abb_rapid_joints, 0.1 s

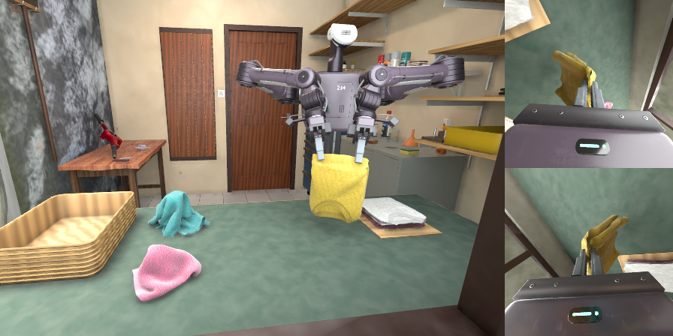R joints 105 27 -103 98 -61 -11 67, 592 -25 266, 48 21 -85, -87 0 -50, 7. L joints 105 33 -101 100 -68 -14 65, 593 88 265, 50 -9 -86, 87 0 50, 7. Torso joints 776. Base. Camera 1432 -12 453, -93 -27 -27, -28 96 0
T_ROB_R: MoveAbsJ [105.4,27.3,-102.8,98.0,-60.9,-11.1,67.1], vmax, fine, tool0;
T_ROB_R: g_MoveTo 7.1;
T_ROB_L: MoveAbsJ [104.8,32.8,-101.2,100.1,-68.1,-14.2,64.8], vmax, fine, tool0;
T_ROB_L: g_MoveTo 7.0;
Set_torso [776.0];
Set_base [0.0,0.0,0.0];

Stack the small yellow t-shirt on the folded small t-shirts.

T_ROB_R: MoveAbsJ [105.5,27.5,-102.8,98.1,-60.9,-11.1,66.9], vmax, fine, tool0;
T_ROB_R: g_MoveTo 4.1;
T_ROB_L: MoveAbsJ [104.8,32.7,-101.1,100.2,-68.2,-14.3,65.0], vmax, fine, tool0;
T_ROB_L: g_MoveTo 4.3;
Set_base [-14.0,-0.4,6.7];
